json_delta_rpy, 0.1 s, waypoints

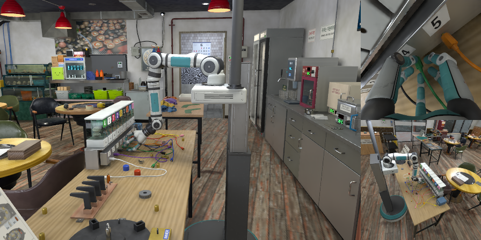R 613 -73 867, 80 11 -60, -60 9 -79, 33, tips 0 -24 147, 23 -8 147, 15 20 146, -15 20 146, -23 -8 146. Base. Camera 51 1639 1418, 12 -97 -21, -99 -12 -1

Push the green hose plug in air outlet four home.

{"arm": {"position": {"x": -0.9, "y": 1.6, "z": 0.1}, "rotation": {"roll": 0.0, "pitch": 0.0, "yaw": 0.5}, "thumb": {"thumb_x": 0.0, "thumb_y": 0.2, "thumb_z": -0.1}, "index": {"index_x": 0.8, "index_y": 0.2, "index_z": -0.8}, "middle": {"middle_x": 0.1, "middle_y": -0.2, "middle_z": -0.8}, "ring": {"ring_x": -0.1, "ring_y": 0.1, "ring_z": -1.3}, "little": {"little_x": -0.7, "little_y": -0.1, "little_z": -0.7}}, "base": {"forward": 0.0, "left": 0.5, "turn_left": 0.0}}
